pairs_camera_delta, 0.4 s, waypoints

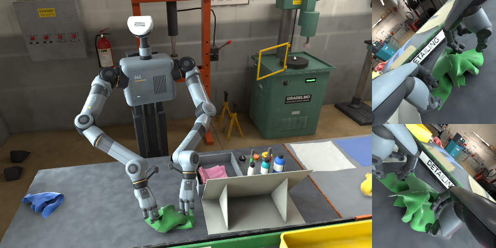R -148 396 1175, 4 87 49, 43 43 -79, 32, tips 17 22 123, 26 71 124, 6 71 124, -13 40 67. L -1 374 1204, 4 87 50, 8 -50 86, 23, tips 17 -27 124, 25 -67 125, 6 -67 125, -13 -40 66. Base. Camera 1782, -4 -87 -50

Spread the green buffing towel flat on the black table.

R: position x=+1 y=+17 z=+8 rotation rx=+0.0 ry=+0.0 rz=+0.0 grip=-1 thumb thumb_x=+0 thumb_y=+0 thumb_z=+0 index index_x=+0 index_y=+0 index_z=+0 middle middle_x=+0 middle_y=+0 middle_z=+0 ring ring_x=+0 ring_y=+0 ring_z=+0 | L: position x=+2 y=+17 z=+7 grip=-1 thumb thumb_x=+0 thumb_y=-1 thumb_z=+0 index index_x=+0 index_y=+0 index_z=+0 middle middle_x=+0 middle_y=+0 middle_z=+0 ring ring_x=+0 ring_y=+0 ring_z=+0 | base forward=+0 left=+0 turn_left=+0.0
